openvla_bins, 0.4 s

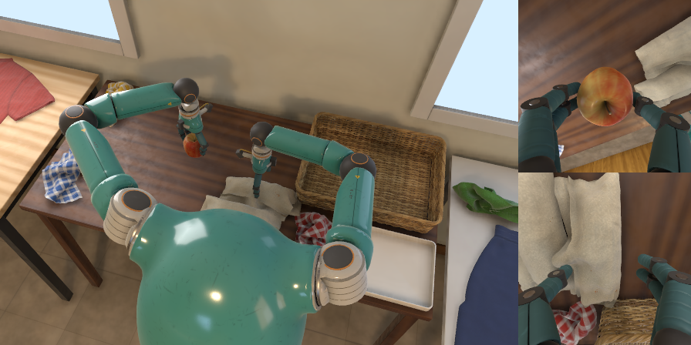R 6 27 1478, -1 59 81, 25 -78 57, 94, tips 0 -56 145, 12 55 147, -12 55 147. L -209 -94 1446, -2 58 81, 66 62 -43, 66, tips 0 43 145, 12 -40 147, -12 -39 146. Base. Camera 2050, 2 -58 -81

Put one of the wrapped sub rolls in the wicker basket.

127 141 147 128 128 128 191 128 128 128 128 128 128 128 128 128 128 128 128 128 128 128 103 128 128 128 128 128 128 128 128 128 128 128 128
